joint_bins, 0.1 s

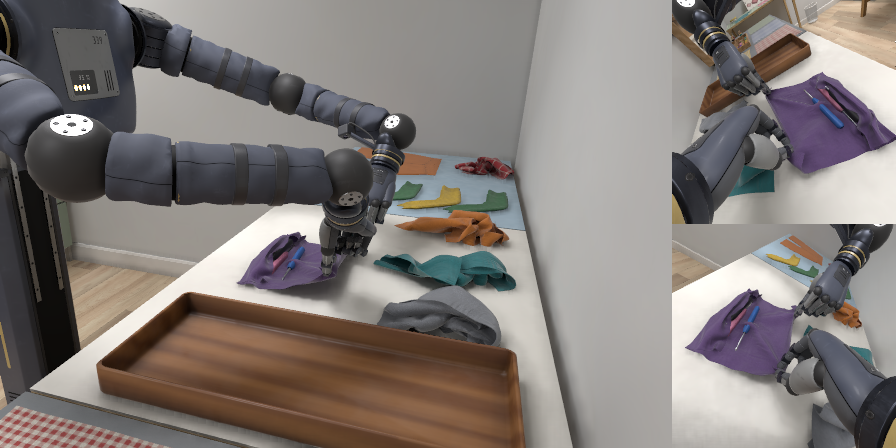R joints 66 18 -72 57 104 -72 -56, 574 -34 56, -21 4 -98, 4 100 3, 0, tips 15 41 123, 17 55 125, 6 45 63, -10 43 56, -22 42 51. L joints 67 30 -75 58 112 -76 -68, 572 138 56, -20 -4 -98, 1 100 -4, 0, tips 17 -43 123, 16 -54 124, 7 -45 63, -10 -43 56, -22 -41 51. Torso joints 658. Base. Camera 781 -744 401, -25 91 -34, 96 28 4

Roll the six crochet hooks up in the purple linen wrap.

128 122 129 114 129 126 119 0 128 128 128 128 128 128 128 128 128 128 128 128 128 128 128 128 122 128 115 128 125 122 0 128 128 128 128 129 128 128 128 128 128 128 128 128 128 128 128 128 128 128
